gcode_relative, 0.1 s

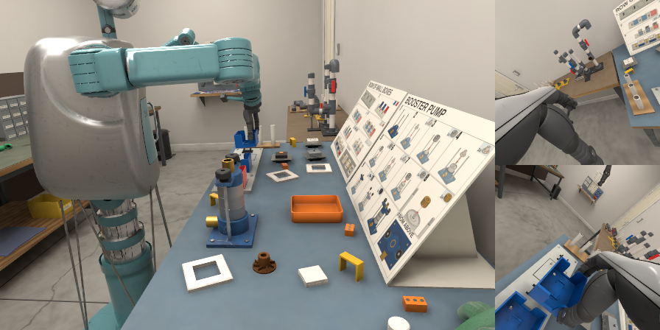R 489 79 120, 0 -1 -100, 36 93 -1, 70, tips 15 4 124, 21 88 125, 4 89 125. L 420 470 283, 0 0 -100, -96 -26 0, 96, tips 15 12 123, 21 -106 124, 4 -106 125. Base. Camera 241 -1037 382, 19 93 -31, 97 -22 -7

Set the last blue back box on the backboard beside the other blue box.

T1 G91 G1 X1.2 Y17.9 Z-5.1 A-0.1 B0.0 C0.6 S54.7
